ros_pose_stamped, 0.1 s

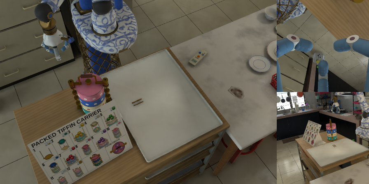R 312 -332 346, 1 0 -100, 29 -96 0, 38, tips 0 -27 133, 24 14 133, -23 14 132. Base. Camera 1308 -420 1419, -49 25 -84, 46 89 -1
pose: {position: {x: 0.3118, y: -0.3315, z: 0.3463}, orientation: {x: 0.989, y: 0.145, z: 0.004, w: 0.000}}
gripper: {position: 0.0379}
thumb: {thumb_x: 0.0000, thumb_y: -0.0269, thumb_z: 0.1327}
index: {index_x: 0.0236, index_y: 0.0136, index_z: 0.1326}
middle: {middle_x: -0.0228, middle_y: 0.0139, middle_z: 0.1323}
base: {forward: 0.0000, left: 0.0000, turn_left: 0.000}

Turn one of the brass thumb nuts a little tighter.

pose: {position: {x: 0.3103, y: -0.3316, z: 0.3461}, orientation: {x: 0.990, y: 0.144, z: 0.002, w: -0.001}}
thumb: {thumb_x: 0.0000, thumb_y: -0.0276, thumb_z: 0.1329}
index: {index_x: 0.0241, index_y: 0.0136, index_z: 0.1326}
middle: {middle_x: -0.0231, middle_y: 0.0140, middle_z: 0.1324}
